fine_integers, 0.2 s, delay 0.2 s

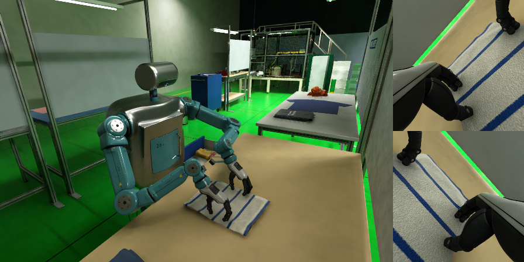R 520 -103 825, 0 0 -100, 100 10 0, 48, tips 15 15 124, 21 78 126, 4 78 125. L 518 88 824, -1 0 -100, -100 8 1, 48, tips 15 -15 125, 21 -78 125, 4 -78 125. Base. Camera 876 -701 1435, -57 75 -34, 80 59 -3
51989,-10274,82462,21080,23244,-44,4793,1480,1541,12443,2088,7832,12555,398,7836,12518,51818,8806,82426,21273,-23050,-48,4805,1470,-1528,12457,2146,-7818,12519,411,-7849,12541,0,0,0

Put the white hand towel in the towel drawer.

51977,-10195,81615,21230,23199,33,4810,1499,1490,12420,2084,7840,12552,404,7782,12512,51839,8803,81632,21281,-23053,-40,4815,1480,-1501,12458,2143,-7824,12516,418,-7785,12537,11,2,0
